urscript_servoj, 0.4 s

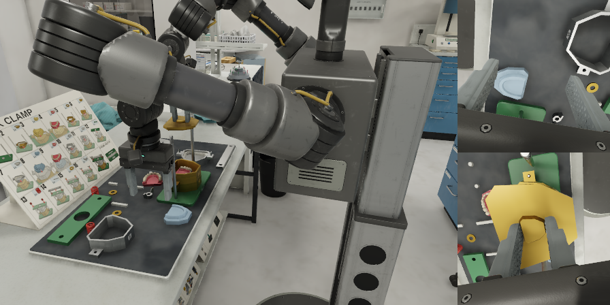R joints 132 -4 -109 101 -69 38 94, 435 -9 1065, 2 -14 -99, -99 -13 0, 26. L joints 121 35 -115 132 -69 15 97, 411 237 964, 0 0 -100, 100 6 0, 76. Torso joints 679. Base. Camera 46 827 1386, 26 -87 -43, -96 -28 0
servoj([2.3048, -0.0772, -1.9013, 1.7578, -1.2110, 0.6668, 1.6472]) # right
rq_move(194) # right
servoj([2.1174, 0.6180, -2.0111, 2.3038, -1.1992, 0.2570, 1.6933]) # left
rq_move(78) # left
set_torso([0.679])
set_base([0.000, 0.000, 0.0000])

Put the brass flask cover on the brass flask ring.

servoj([2.0950, -0.1269, -1.9596, 1.8080, -1.1561, 0.4432, 1.8247]) # right
rq_move(254) # right
servoj([2.1170, 0.6196, -2.0110, 2.3083, -1.1984, 0.2543, 1.6962]) # left
set_base([0.000, 0.000, -0.0004])
